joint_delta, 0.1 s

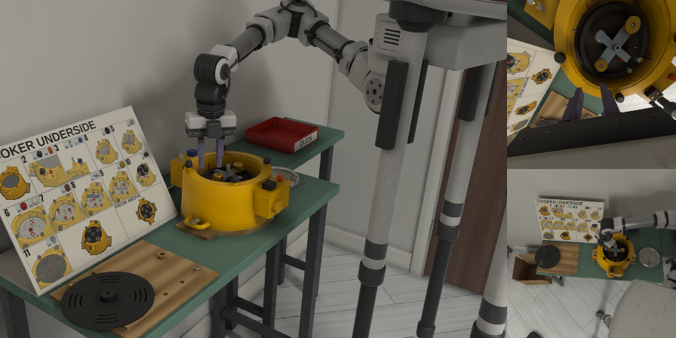R joints 9 109 -95 121 -77 76 135, 496 326 931, 0 1 -100, -43 -90 -1, 31. Torso joints 641. Base. Camera -462 1044 1447, 68 -61 -41, -65 -76 4

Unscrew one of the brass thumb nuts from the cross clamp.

R553501485530488483599500 B500500500
